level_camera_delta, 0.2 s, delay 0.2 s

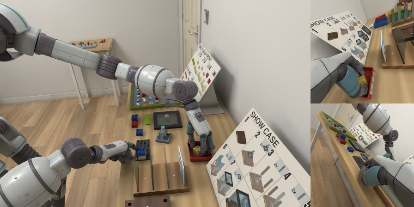R -178 691 658, 27 96 9, 74 -26 61, 0, tips 45 95 117, 40 136 149, 7 50 80. L 125 662 700, -7 99 -7, -57 2 82, 35, tips 21 -31 153, 30 -85 155, 6 -86 154. Camera 690, -4 52 85, 100 8 0

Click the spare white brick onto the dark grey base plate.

R499516498494500506500t500500500i500484505m500500500 L508461502500488500509t500504500i500497500m500496500
